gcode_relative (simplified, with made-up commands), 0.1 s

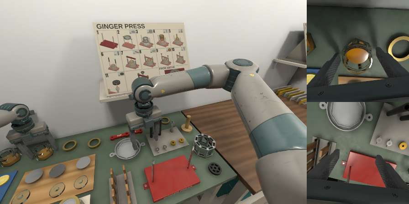R 502 -121 158, 0 0 -100, 15 -99 0, 93. L 723 377 34, 0 0 -100, 19 -98 0, 92. Base. Head -20 32. Camera 141 -29 606, 79 -28 -54, -34 -94 0

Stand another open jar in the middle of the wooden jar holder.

T2 G91 G1 X0.0 Y0.0 Z0.0 A0.0 B0.0 C0.0 S85.0
